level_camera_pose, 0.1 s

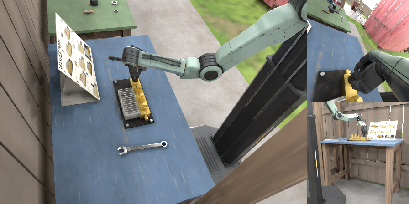R -1 862 822, 0 100 0, 35 0 94, 29, tips 20 31 148, 31 79 150, 8 79 150, -13 52 68. Base. Camera 1817, 9 80 60, 99 -11 0
R500716455500600500535500594029t500500500i500500500m500500500r500500500 B500500500

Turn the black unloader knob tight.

R500716455500600500502500600035t499496500i500505500m500505500
